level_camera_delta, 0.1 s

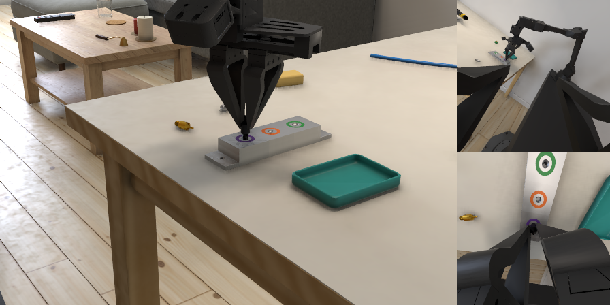R 18 231 614, 0 100 -1, 88 -1 -48, 9. L -328 49 768, 76 12 -63, -59 -29 -76, 66. Camera 275, 0 40 92, 100 0 0

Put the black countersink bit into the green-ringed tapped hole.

R500499500500500500491 L500500500500500500500
